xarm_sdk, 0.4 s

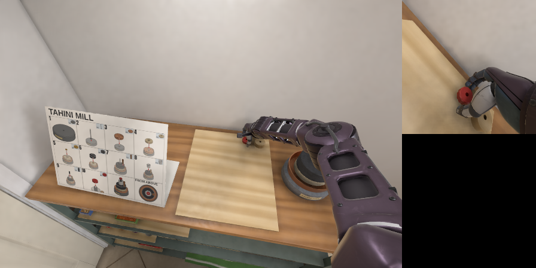R 636 -279 26, 0 0 -100, 99 -12 0, 44, tips 12 11 105, 20 67 106, 5 68 106, -8 34 55, -18 33 50. Base. Camera 130 -13 664, 66 -8 -75, -13 -99 0
arm.set_servo_cartesian([635.7, -278.6, 25.7, -179.9, 0.0, 83.2])
arm.set_gripper_position(468)
arm.move_thumb(12.5, 10.5, 104.6)
arm.move_index(20.2, 67.5, 105.8)
arm.move_middle(4.8, 67.6, 105.6)
arm.move_ring(-8.0, 33.7, 55.5)
arm.move_little(-18.0, 33.1, 50.2)
base.move(0.0, 0.0, 0.0)

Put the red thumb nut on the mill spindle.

arm.set_servo_cartesian([636.0, -278.0, 22.1, -180.0, 0.0, 83.1])
arm.set_gripper_position(398)
arm.move_thumb(12.5, 16.5, 104.6)
arm.move_index(20.2, 61.5, 105.8)
arm.move_middle(4.8, 61.6, 105.6)
arm.move_little(-17.8, 33.1, 50.3)
base.move(0.0, 0.1, 0.0)
